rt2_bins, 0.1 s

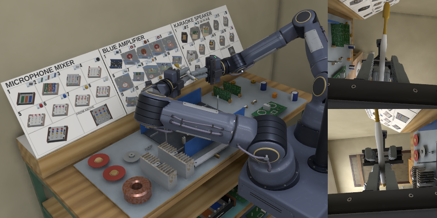R 546 -2 1088, 27 96 1, 0 1 -100, 10. L 578 6 1088, 16 -99 0, 0 0 100, 32. Base. Camera -377 949 1730, 65 -55 -51, -67 -74 -6

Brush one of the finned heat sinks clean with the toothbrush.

0 128 128 128 128 128 128 255 128 128 128 128 127 128 254 128 128 128
